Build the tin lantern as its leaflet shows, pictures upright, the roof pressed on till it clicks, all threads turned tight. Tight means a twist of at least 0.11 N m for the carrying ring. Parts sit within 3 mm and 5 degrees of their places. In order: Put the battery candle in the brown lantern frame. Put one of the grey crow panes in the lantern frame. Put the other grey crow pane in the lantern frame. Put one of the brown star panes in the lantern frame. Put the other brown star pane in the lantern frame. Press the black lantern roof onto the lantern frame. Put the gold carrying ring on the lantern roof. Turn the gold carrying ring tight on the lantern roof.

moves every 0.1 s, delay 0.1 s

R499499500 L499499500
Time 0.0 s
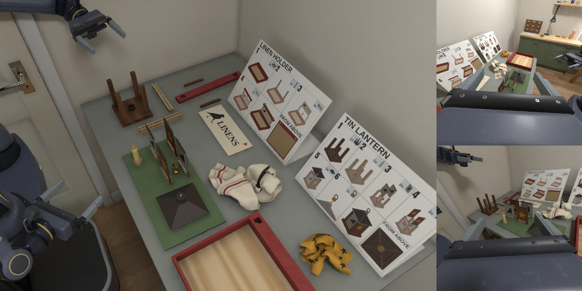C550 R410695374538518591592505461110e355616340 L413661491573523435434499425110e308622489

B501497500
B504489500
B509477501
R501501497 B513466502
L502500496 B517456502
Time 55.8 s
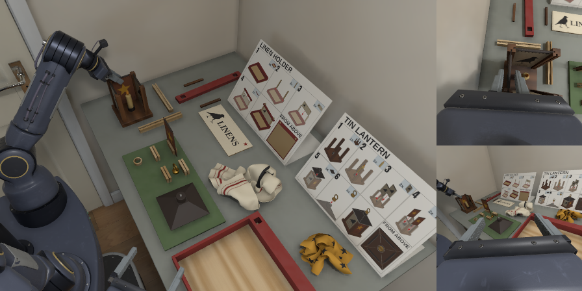C550 R466695327536518592593505463110e411616292 L400727527552580530550500413024e395639448

L498474478500510500500e492484484
L511483477500515500500
L520490477500518500500
L524495478500519499500
L524498478500519499500
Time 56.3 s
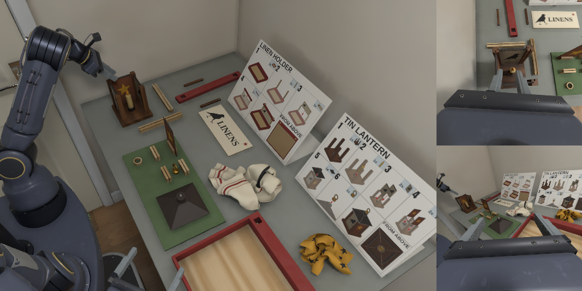C550 R466695327536518592593505463110e411616292 L403716516557580517529500404036e390631440

L524499478500519500500e504500497
L524499478500518500500e506502497
L524500477499519500500e506502498
L523501478499518499500e505502499
L522502479500518499500e506503500
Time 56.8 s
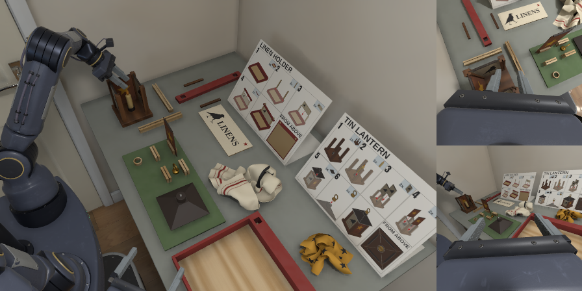C550 R466695327536518592593505463110e411616292 L416716505560580497495500400036e392631439

L523503478500519499500
L523503478500519500500
L522504479500518500500
L522504479500518499500
L522504478499519499500
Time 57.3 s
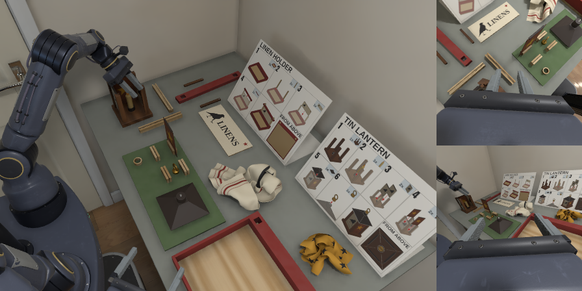C550 R466695327536518592593505463110e411616292 L428718493556580477462500407036e396634438

L522504478500519499500e513509499
L522504478500518500500
L522504478500518500500
L521504479500519499500
L521504480499519499500
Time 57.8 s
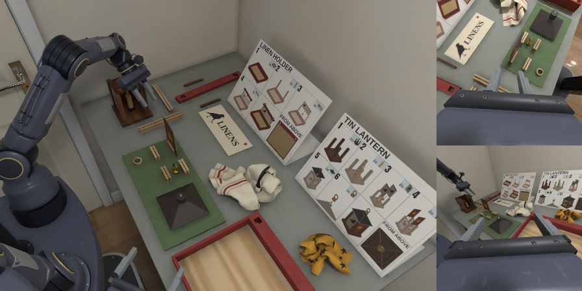C550 R466695326536518592593505463110e411616292 L440720482545579459433500425036e402638438

L520505481499517500500
L518504482500515500500
L515503484500514499500e513510497
L511502488500511499500
L508501491500508500500
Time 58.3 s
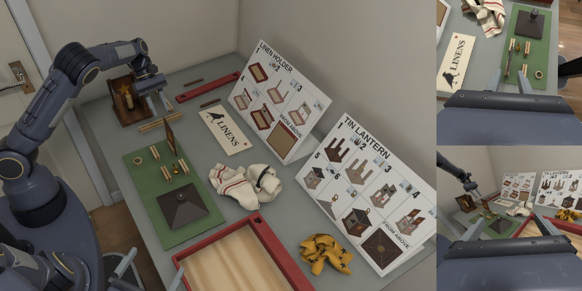C550 R466695326536518592593505463110e411616292 L450723473532579447415500448036e409643437

L505500494500505500500
hold
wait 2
L499500500
hold
hold
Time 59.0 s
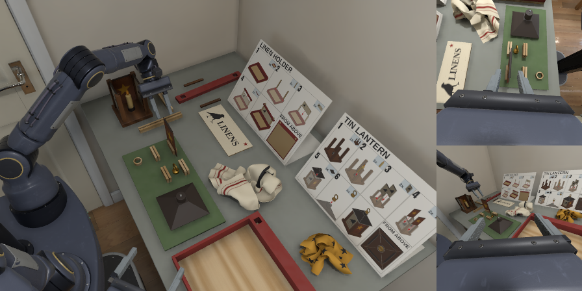C550 R466695326536518592593505463110e411616292 L452723471529579445412500453036e409644437

hold
L501505496
L504512492
L507517488
L507519486500500500464
L505517487
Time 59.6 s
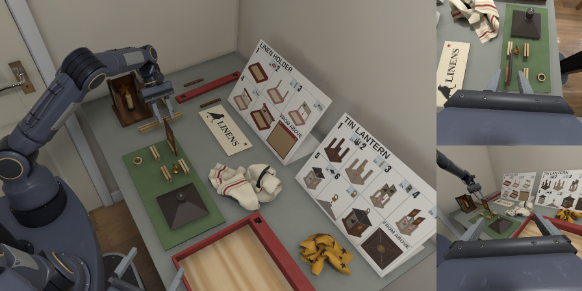C550 R466695326536518592593505463110e411616292 L454728468529579445412500453036e411645436

L503512491
L502507495
hold
hold
hold
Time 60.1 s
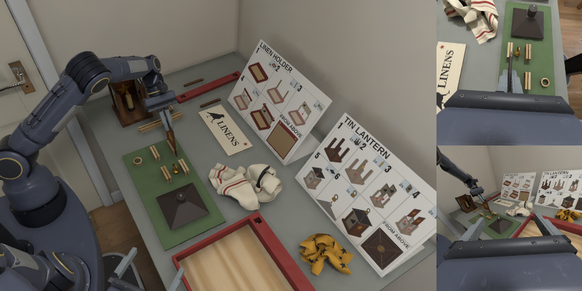C550 R466695326536518592593505463110e411616292 L456734464529579445412500453006e413647434

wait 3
L499500501
hold
hold
L499492500
L499482500
L498469501500498499500e491486492
L495461504500494499500e487482491
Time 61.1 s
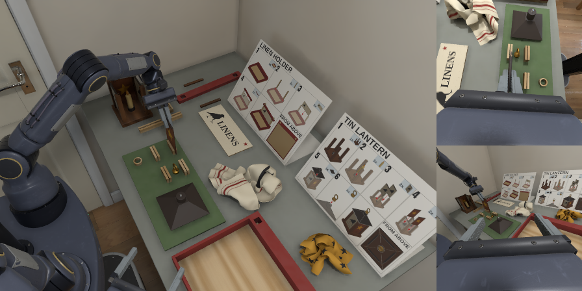C550 R466695327536518592593505463110e411616292 L456727464529579446412500452006e411643433

L491458508500488500500
L488459512500483500500
L487461514500481500500
L487463515499481500500
L486465515499481500500e480482490
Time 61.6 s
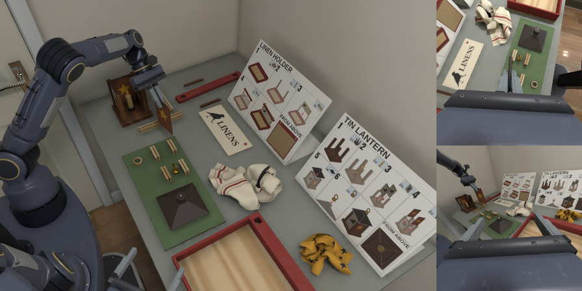C550 R466695326536518592593505463110e411616292 L451708470542579455427500431006e401633429

L485468516500481500500e481484489
L485473515500481500500e482486490
L483477517500481500500e482488491
L482481518500481500500e484489491
L482485518500481500500e486491492
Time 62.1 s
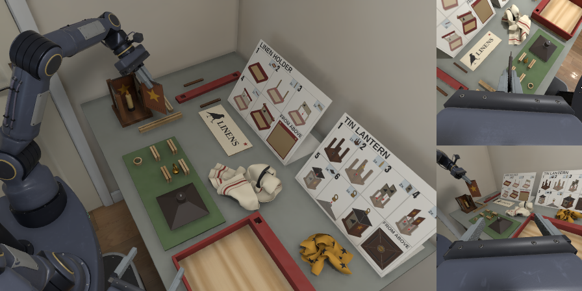C550 R466695326536518592593505463110e411616292 L443692480556578474459500409006e389624423

L482490518499481500500e489493492
L481493519499480500500e491494492
L481496519500481500500e494495493
L479498519500481500500e496496493
L479499519500481500500
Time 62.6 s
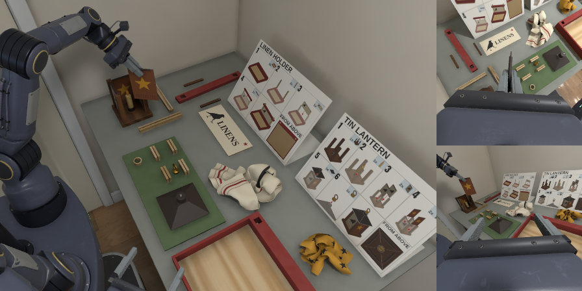C550 R466695327536518592593505463110e411616292 L434689489562578492489499401006e385621420

L479500520500481500500
L480501519500481500500
L479501519500481500500
L479502518500481500500
L479503518500482500500
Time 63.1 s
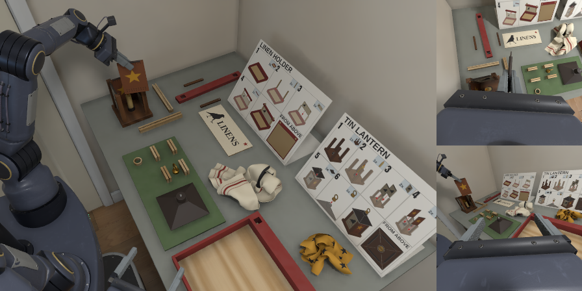C550 R466695327536518592593505463110e411616292 L422690500560578516528498404006e385620417

L482504516500483500500e510504497
L484504514500486500500e511505498
L488504510500490500500e508504499
L492503506500493500500e504502500
L496501502
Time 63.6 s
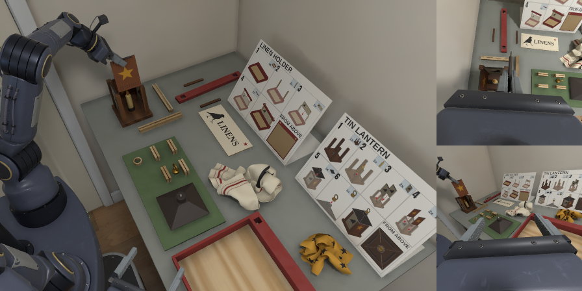C550 R466695327536518592593505463110e411616292 L416692507555578529549498413006e389622416

hold
hold
hold
L499499500
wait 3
L498500500
L497503500
L497504501
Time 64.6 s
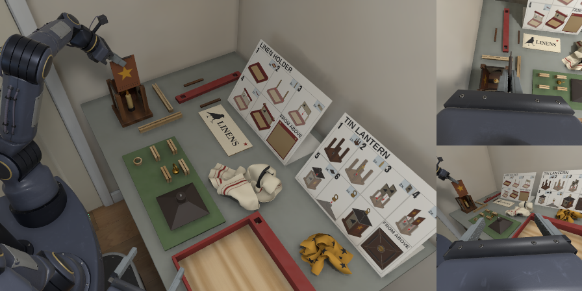C550 R466695326536518592593505463110e411616292 L415693507555578529549498413006e389622416

L498505500
L498505500
L498505500
L498505500
L499505500
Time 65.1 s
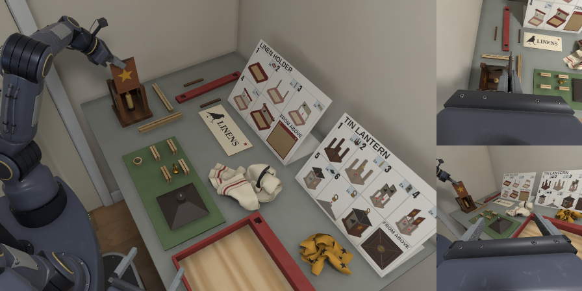C550 R466695326536518592593505463110e411616292 L415696507555578529549498413006e389622418

L499503499
L499501499
hold
hold
L499505500
